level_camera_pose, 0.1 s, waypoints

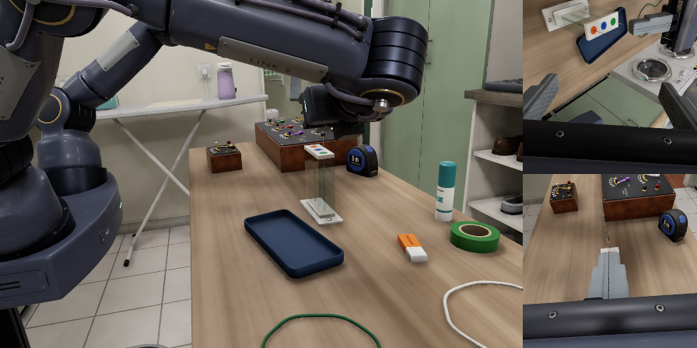R 93 110 580, -15 42 90, 99 0 16, 0. L 63 38 715, -13 69 -71, -1 -72 -70, 110. Camera 278, -2 31 95, 100 7 0
R523528395485542590599500516000 L516509429487569429499428430110

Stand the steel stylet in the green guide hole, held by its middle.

R523535395485543589599500516000 L516510429
